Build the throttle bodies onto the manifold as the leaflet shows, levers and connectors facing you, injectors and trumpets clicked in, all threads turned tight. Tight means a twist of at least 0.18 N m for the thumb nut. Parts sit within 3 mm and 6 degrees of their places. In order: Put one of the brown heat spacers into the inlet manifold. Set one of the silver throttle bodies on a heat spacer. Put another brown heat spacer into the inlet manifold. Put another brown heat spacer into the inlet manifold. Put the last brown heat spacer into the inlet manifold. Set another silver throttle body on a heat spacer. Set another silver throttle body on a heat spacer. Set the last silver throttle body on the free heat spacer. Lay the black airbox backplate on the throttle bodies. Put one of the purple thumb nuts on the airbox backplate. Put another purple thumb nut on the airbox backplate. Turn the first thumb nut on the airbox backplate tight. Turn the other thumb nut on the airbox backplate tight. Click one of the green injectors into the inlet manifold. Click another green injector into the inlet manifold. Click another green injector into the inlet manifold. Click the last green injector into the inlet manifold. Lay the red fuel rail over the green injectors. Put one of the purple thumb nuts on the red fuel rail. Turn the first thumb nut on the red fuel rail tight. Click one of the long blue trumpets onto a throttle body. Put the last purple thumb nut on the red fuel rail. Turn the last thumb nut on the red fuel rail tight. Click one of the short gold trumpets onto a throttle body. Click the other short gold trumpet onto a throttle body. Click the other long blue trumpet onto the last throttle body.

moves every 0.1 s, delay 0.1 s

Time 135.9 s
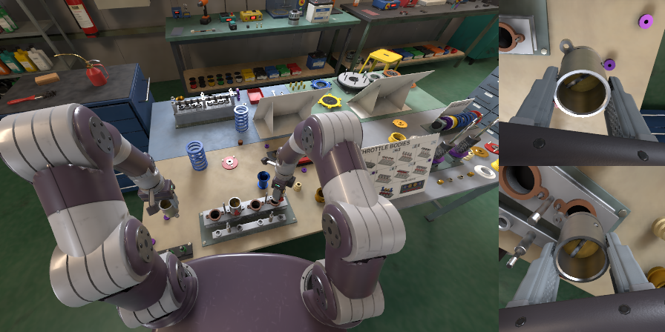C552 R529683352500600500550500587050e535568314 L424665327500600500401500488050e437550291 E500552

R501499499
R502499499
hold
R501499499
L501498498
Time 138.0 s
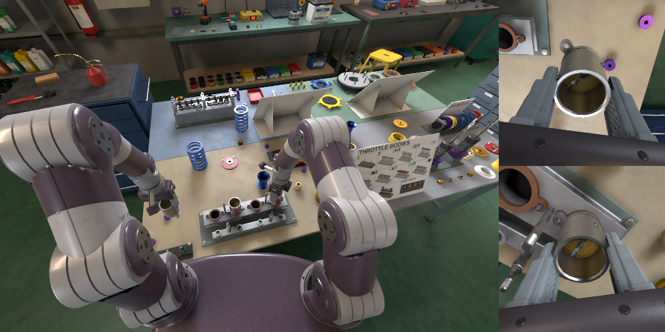C552 R527690352500600500551500586050e533573317 L424665326500600500401500488050e438549291 E500552

R501499499500500500500
R501499499
hold
hold
R500488499 L511498502500508500500
R501476499 L523497505500518500500
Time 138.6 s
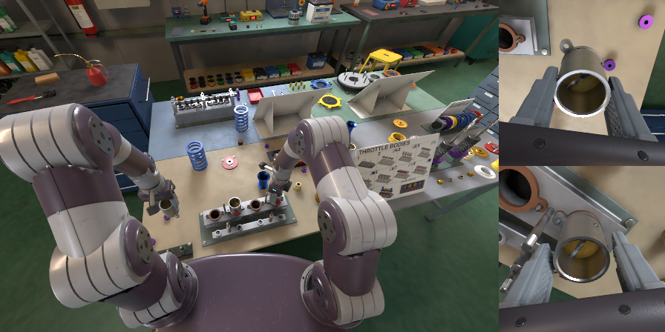C552 R527690352500600500551500586062e533574317 L424665326500600500401500489050e438549291 E500552

R507466497500497500500 L539494508500531500500
R516463493500493500500 L551493510500541499500
R532473484500485500500 L558493512500546499500
R546487477499478500500 L560493513501548499500
R554497473499474500500 L561492514500548499500
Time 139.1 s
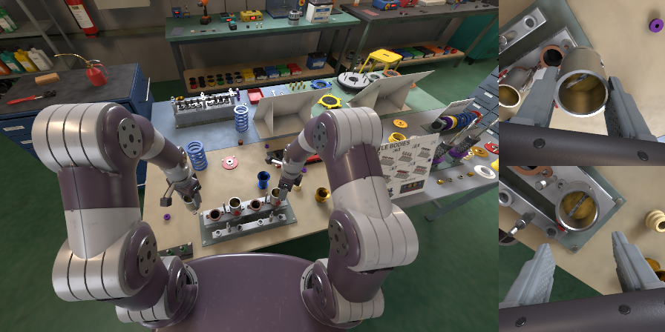C552 R536675348500600501537499593062e538562309 L448663332499600500415499552050e448549292 E500552

R556499472499474500500 L561492513500548499500
R555499472500474499500 L560493513500548498500
R554500472500474499500 L559493513500548498500
R552500473499475499500 L559493513500548499500
R548500475499477499500 L558494514500547499500
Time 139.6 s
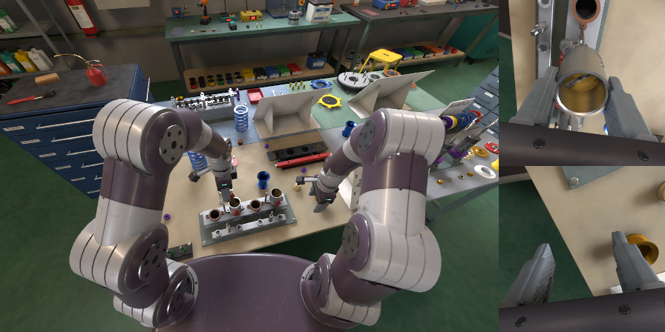C552 R564675334499600501491499600062e554558301 L479660339499600500486500599050e461550295 E500552

R536500481499482499500 L553499512500543499500
R522499488500489499500 L545507510500536499500
R510499493500494499500 L530521507500525499500
L517534504500515498500
R500499499499500499500 L507542501
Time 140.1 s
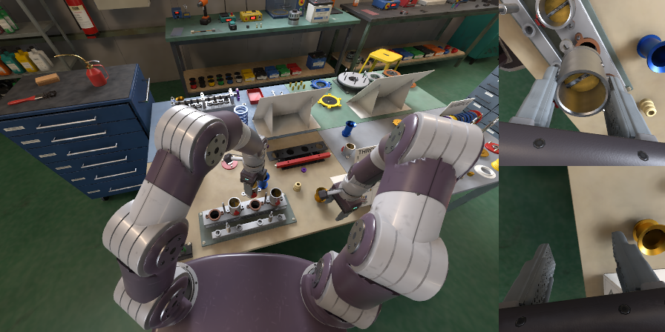C552 R578675327499600500468499595062e563557297 L502667345499600499548501588050e476560304 E500552

L501543499501502499500
L499533499
L499521499
L499509499
hold
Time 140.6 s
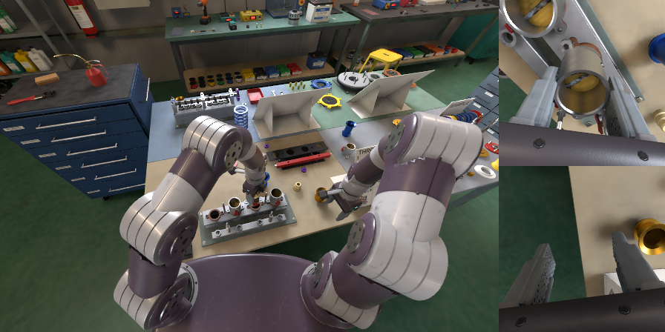C552 R578675327500600500468500595062e563557297 L502682345500600500550500587050e480569309 E500552

hold
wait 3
R497499499 L498499499
hold
hold
hold
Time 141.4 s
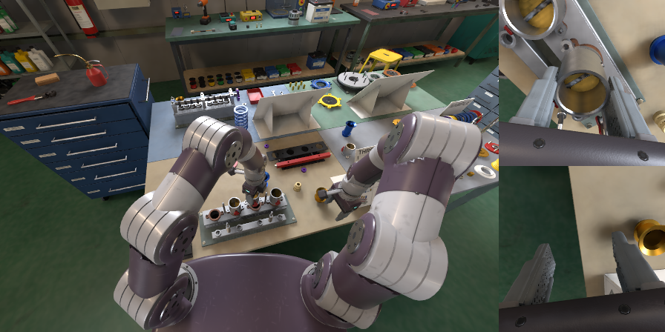C552 R577675327500600500468500595062e563557297 L502683345500600500550500587050e480569309 E500552

L503503500
L506508501
L506509501
L504507500
L501506499
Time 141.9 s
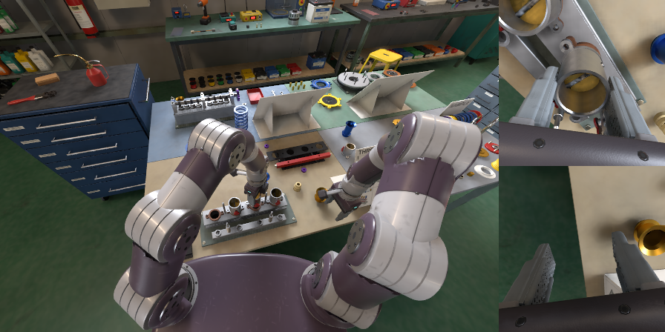C552 R577675327500600500468500595062e563557297 L504686346500600500550500587050e482573311 E500552

L499507499
L499509499
L499510499
L499508500
hold
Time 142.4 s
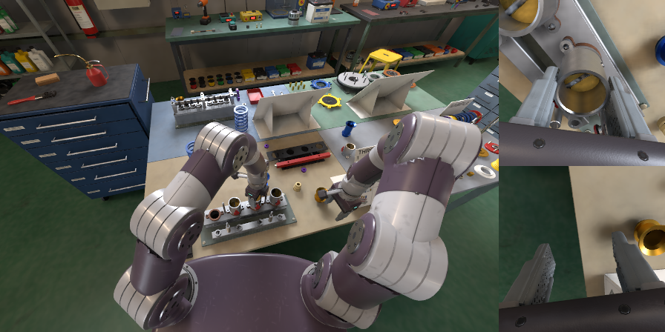C552 R577675328500600500468500595062e562557297 L504691345500600500550500587050e483576313 E500552

hold
L498499499500500500512
hold
hold
hold
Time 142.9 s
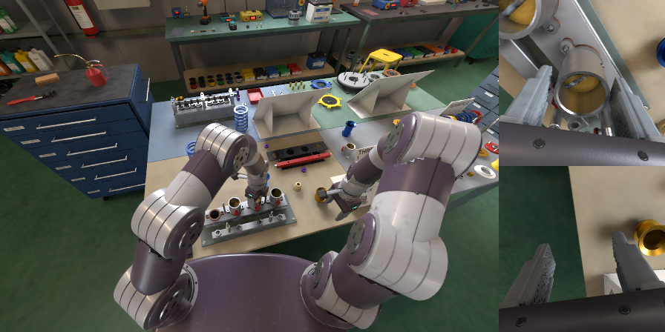C552 R577675328500600500468500595062e563557297 L504691346500600499549500587062e483576313 E500552

L500499499
hold
hold
hold
L499489499
L498477499
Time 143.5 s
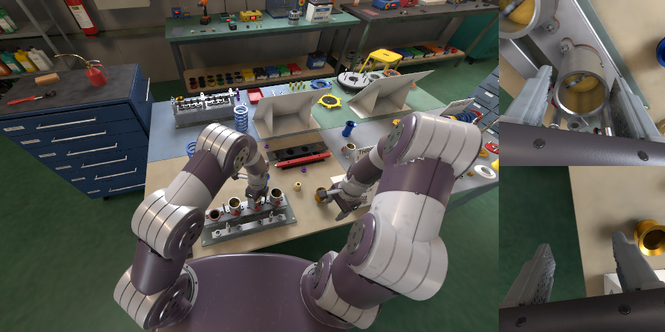C552 R577675327500600500468500595062e563557297 L505691346500600500550500587062e483576313 E500552

L493465498501497500500
L484462495500491500500
L467473491500481500500
L452488488500472500500
L444496486499467500500
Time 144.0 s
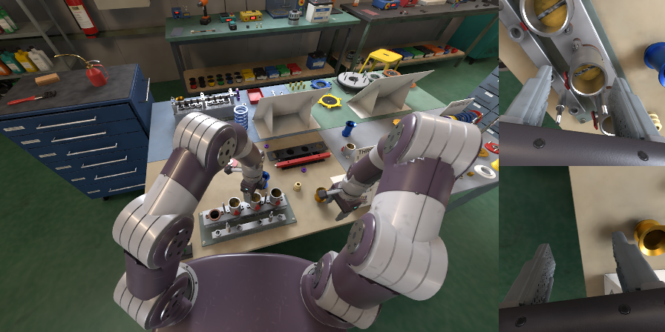C552 R577675328500600500468500595062e562557297 L498677344501600501537499593062e476564307 E500552

L443499485499466500500
L441500485500466501500
L440500484500465501500
L440500484499464501500
L439500484499464501500
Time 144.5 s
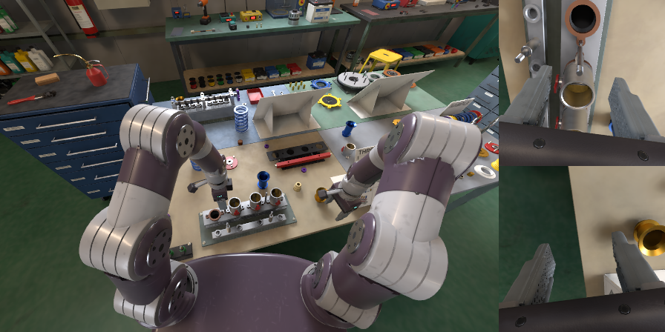C552 R577675328500600500468500595062e563557297 L468676337501600501477499597062e460558303 E500552

L439501484499464501500
L440500484499465501500
L443500485500466502500
L448500486500469502500
L461500489499477502500
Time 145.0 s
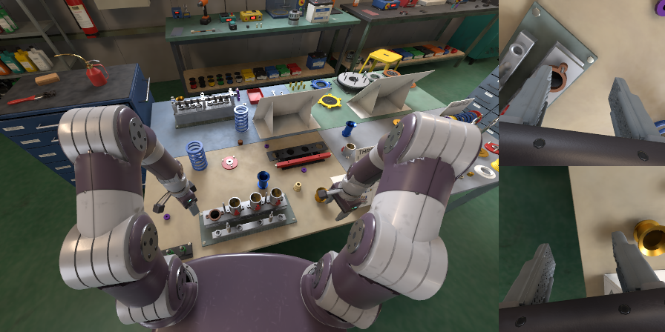C552 R578675328500600500468500595062e563557297 L438676330501600501423501564062e442556300 E500552

L476500493499486501500
L488500496500493501500
hold
hold
hold
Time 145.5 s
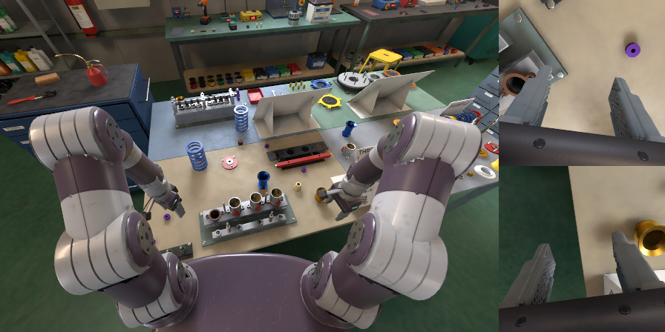C552 R578675328500600500468500595062e563557297 L426676327501600500410500544062e435556298 E500552

hold
hold
B501497506
R500499499 B503491516
B506484528
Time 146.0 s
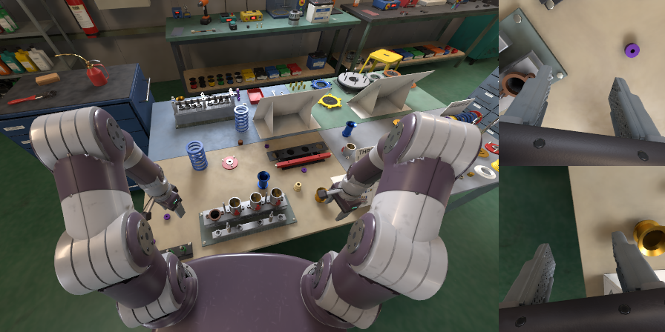C552 R578675328500600500468500595062e563557298 L426676327500600500410500544062e436556299 E500552

B508478540
B511472550
B513467559
B515463567
B516460574
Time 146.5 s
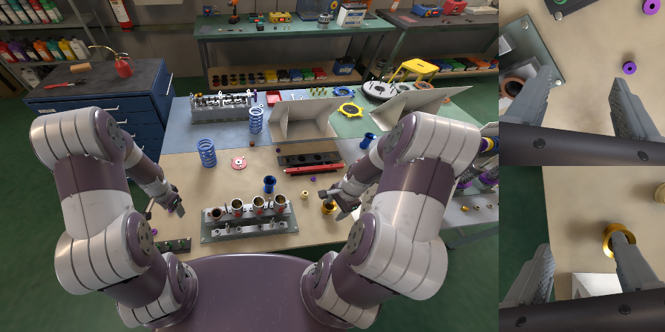C552 R578675328500600500468500595062e563557298 L426676327500600500410500544062e436556299 E500552

B517458577
B518456579
B518456580
B518457580
B517458576
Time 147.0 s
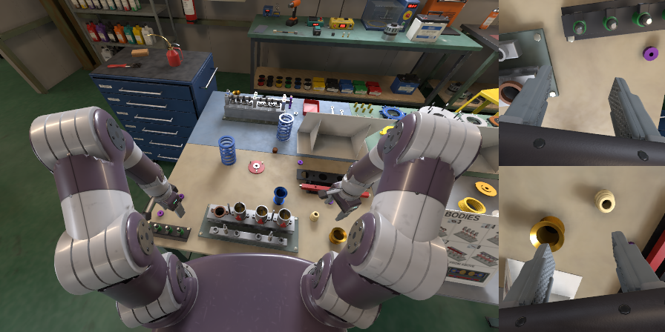C552 R577675328500600500468500595062e563557298 L426676327500600500410500544062e435556299 E500552

B516461571
B514465564
B512469556
B509475546
B507481535
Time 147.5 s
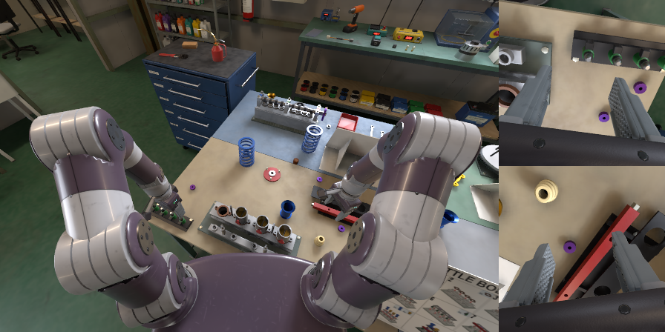C552 R577675328500600499468500595062e562557297 L426676327500600500410500544062e435556298 E500552

B505487524
B502493512
hold
hold
hold
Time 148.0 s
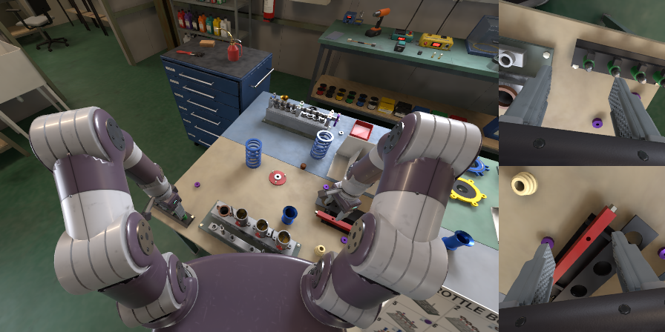C552 R577675327500600499468500595062e563557297 L426676327500600500410500544062e435556298 E500552

hold
hold
R509501495500501500512
R520502489500502500500
R535504482500504500500
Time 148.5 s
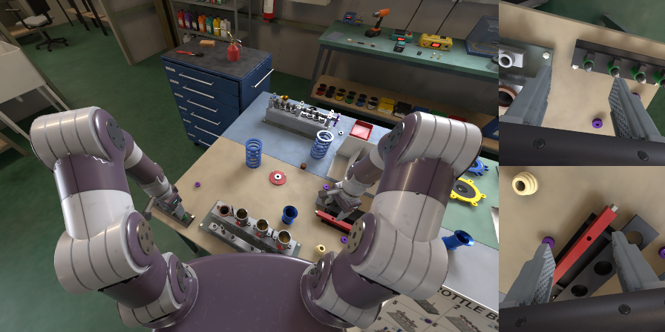C552 R580675326500600500469500595074e566558296 L426676327500600500410500544062e435556298 E500552

R548506477500505500500
R555507475500506500500
R556507475500506499500
R556507474500506499500
R557507473500506499500
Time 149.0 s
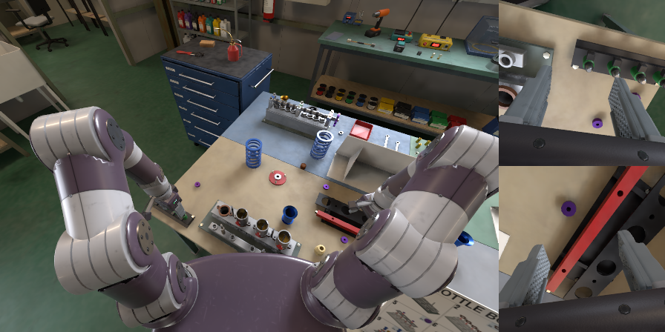C552 R603679316499600500477500597074e579561292 L426676327500600500410500544062e435556299 E500552

R557507473500506498500
R556507473499506498500
R556507474499506499500
R556507474500506499500
R556507474500506499500
